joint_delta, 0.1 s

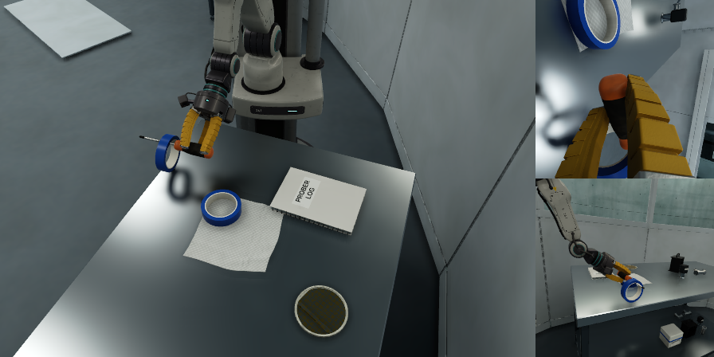R joints 18 21 140 -40 -99, 518 -153 861, 81 -27 -52, 53 -2 85, 38. Torso joints 326. Camera 1259 60 1560, -68 -3 -73, -3 100 -1

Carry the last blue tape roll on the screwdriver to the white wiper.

R501499502499498491
